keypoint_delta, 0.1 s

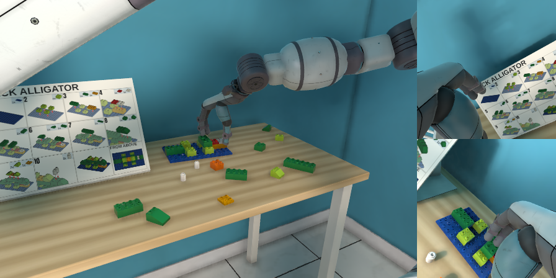R 25 369 975, -3 100 3, -68 -4 74, 80, tips 21 8 153, 30 108 155, 6 108 154. L -412 65 672, 0 100 0, 53 0 -85, 119, tips 21 14 152, 30 -130 154, 6 -130 154. Base. Camera 1199, 0 37 93, 100 -1 0

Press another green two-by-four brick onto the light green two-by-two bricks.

R517502467515500507485501487t500499500i500500500m500500500 L500501500500500500500501500 B500500500
